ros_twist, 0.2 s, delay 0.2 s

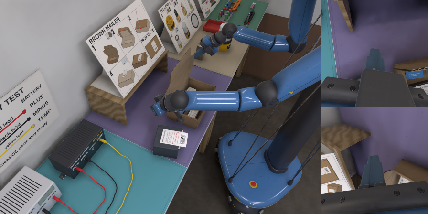R 444 -319 155, 65 -15 -74, -70 26 -67, 0. L 701 35 148, 40 -53 -75, -79 -61 0, 0. Base. Camera 748 793 1012, -7 -66 -75, -100 10 1

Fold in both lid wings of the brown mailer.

right_twist: {linear: {x: 0.011, y: 0.007, z: 0.000}, angular: {x: -0.01, y: 0.01, z: 0.01}}
right_gripper: {position: 0.000}
left_twist: {linear: {x: -0.001, y: -0.009, z: -0.003}, angular: {x: 0.00, y: 0.00, z: 0.00}}
left_gripper: {position: 0.000}
cmd_vel: {linear: {x: 0.000, y: 0.000}, angular: {z: 0.00}}
